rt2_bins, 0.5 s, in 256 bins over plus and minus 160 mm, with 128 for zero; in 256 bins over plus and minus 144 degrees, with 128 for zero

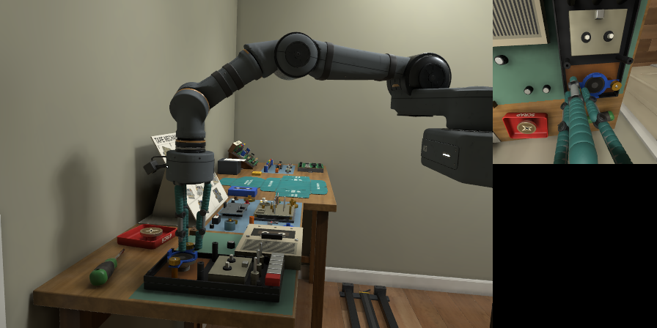R 640 18 61, 1 0 -100, -63 77 0, 28. Base. Camera 399 845 350, 14 -98 -13, -99 -15 3

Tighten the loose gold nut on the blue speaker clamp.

0 128 128 128 128 128 179 199 128 128 128
